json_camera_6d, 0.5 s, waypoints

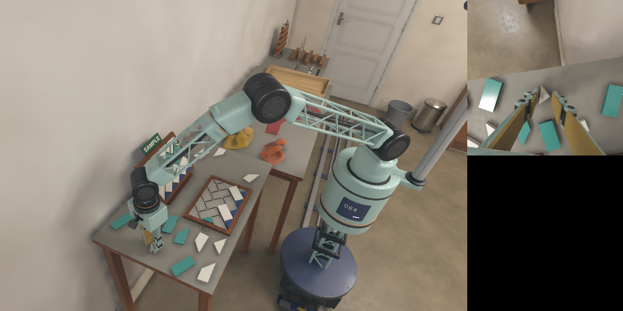R -321 347 1173, -10 75 65, -77 -47 43, 38. Base. Camera 1084, 10 -76 -65
{"arm": {"position": [-0.321, 0.347, 1.173], "rotation": [-0.625, 0.462, -0.629, -0.775, -0.467, 0.427], "gripper": 0.038}, "base": [0.000, 0.000, 0.000]}

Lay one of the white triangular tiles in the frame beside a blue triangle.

{"arm": {"position": [-0.322, 0.347, 1.173], "rotation": [-0.618, 0.465, -0.634, -0.780, -0.463, 0.421], "gripper": 0.024}, "base": [0.000, 0.000, 0.000]}
